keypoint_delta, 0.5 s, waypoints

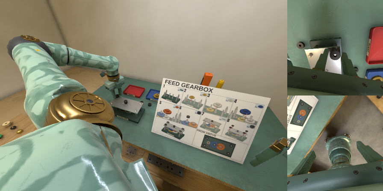R 295 274 41, 0 100 0, 47 0 -88, 110. L -171 425 531, 0 100 0, 65 0 76, 35. Base. Head 62 39. Camera 524, 0 63 78, 100 0 0

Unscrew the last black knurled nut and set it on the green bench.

R500500500 L500500500482500467516500534 B500500500
